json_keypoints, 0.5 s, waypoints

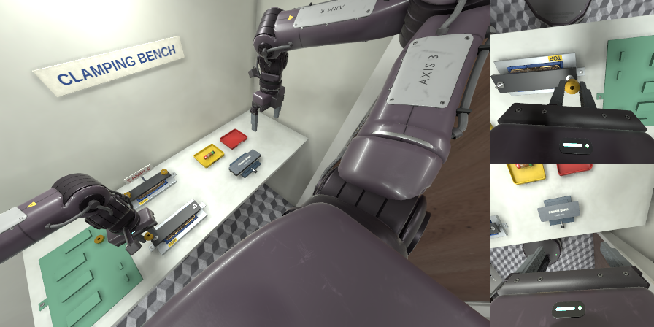R 440 -456 278, 0 0 -100, 0 -100 0, 110. L 445 84 79, 0 0 -100, 12 99 0, 27. Base. Camera 112 -54 660, 46 -42 -78, -67 -74 0
{"right": {"points": [440.5, -456.3, 397.5, 440.2, -391.0, 277.7, 440.2, -521.0, 277.4]}, "left": {"points": [445.0, 83.5, 199.1, 447.7, 106.9, 79.1, 441.9, 60.2, 79.1]}, "base": [0.0, 0.0, 0.000]}

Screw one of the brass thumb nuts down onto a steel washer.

{"right": {"points": [440.3, -455.3, 397.9, 440.2, -390.1, 278.0, 440.2, -520.1, 277.8]}, "left": {"points": [443.3, 77.9, 195.3, 444.4, 88.3, 75.3, 442.2, 68.4, 75.2]}, "base": [0.0, 0.2, 0.000]}
